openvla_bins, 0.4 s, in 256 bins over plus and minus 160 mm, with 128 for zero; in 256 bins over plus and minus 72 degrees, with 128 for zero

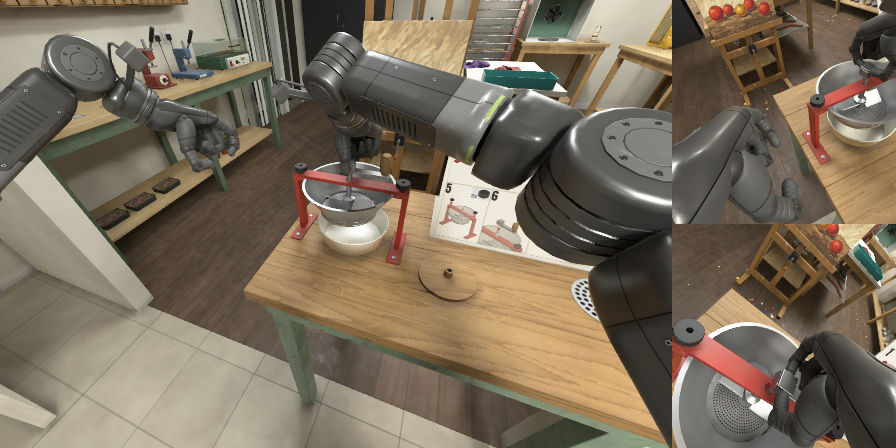R 32 -111 543, 4 77 63, 34 -60 72, 8, tips 18 32 105, 18 65 107, 7 45 63, -10 43 56, -22 42 50. L -218 -117 506, 40 80 44, -43 59 -68, 25, tips 17 -19 106, 17 -74 107, 6 -43 74, -10 -40 66, -22 -40 59. Base. Camera 1278, -2 -76 -65

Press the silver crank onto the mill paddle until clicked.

128 125 125 128 128 128 0 128 128 128 128 128 128 128 128 128 128 128 128 128 128 128 128 128 128 128 128 128 65 128 128 128 128 128 128 128 128 128 128 128 128 128 128 128 128 128 128
